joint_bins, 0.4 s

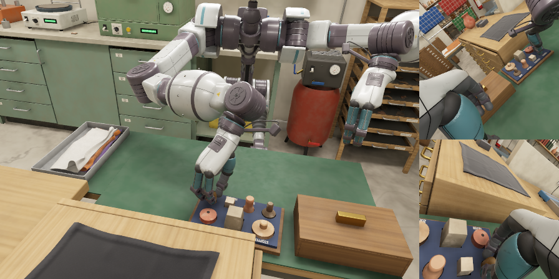R joints 114 19 -72 80 37 -102 88, 923 -40 48, 2 -1 -100, 79 -61 2, 10, tips 22 41 153, 30 72 155, 6 71 154. L joints 149 65 -103 108 86 -61 26, 771 305 188, 0 1 -100, -94 33 0, 49, tips 21 -23 153, 30 -93 155, 6 -93 155. Torso joints 274. Camera 1501 22 576, -84 -11 -53, -15 99 3

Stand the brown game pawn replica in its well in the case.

127 128 128 128 127 129 128 0 128 128 128 128 128 128 128 128 128 128 128 128 128 128 128 128 106 128 128 128 128 128 128 128 128 128 128
